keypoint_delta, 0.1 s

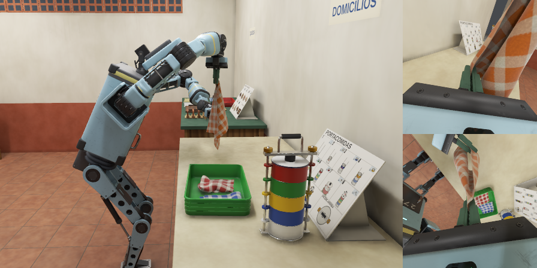R 75 153 1665, -6 96 -26, 98 0 -20, 2. L 127 359 1723, 52 17 -84, -85 0 -52, 2. Base. Camera 580, 0 25 97, 100 0 0

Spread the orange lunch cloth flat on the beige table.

R500500500505500499496500501 L500500500504500502496500498 B500500500
